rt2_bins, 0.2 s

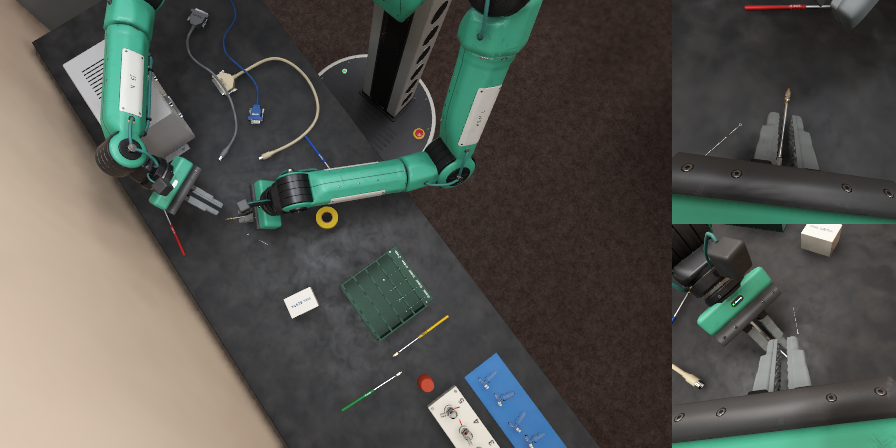R 657 55 130, -18 68 -71, 97 25 0, 8. L 630 84 19, 55 -43 -71, -62 -79 -1, 12. Camera 595 371 951, -11 -11 -99, -68 74 0

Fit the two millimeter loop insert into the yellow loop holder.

0 128 135 125 128 128 128 234 127 137 139 129 129 131 227
